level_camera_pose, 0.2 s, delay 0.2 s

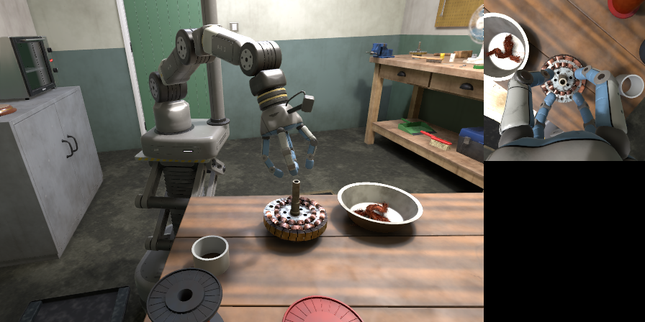R 94 256 530, 26 89 -38, -94 32 10, 45, tips 0 -29 123, 29 0 123, 0 29 123, -29 0 123. Camera 406, -2 41 91, 100 4 0
R524564383526589462406532510045t500500500i500500500m500500500r500500500

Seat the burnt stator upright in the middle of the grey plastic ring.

R523566383525589462406531511046m500501500
